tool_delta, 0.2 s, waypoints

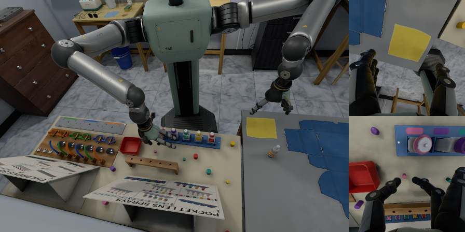R -183 727 395, 4 100 0, 99 -4 -12, 24, tips 0 -22 145, 23 101 131, 0 19 146, -23 101 130. L 365 667 500, 0 100 1, -100 0 -5, 126, tips 0 76 145, 23 -74 147, 0 -74 147, -23 -74 147. Base. Camera 1557, -9 79 60, 99 12 0

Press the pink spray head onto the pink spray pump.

R495498507500500498500t500500500i500502498m500500500r500502499 L500500500 B500500500
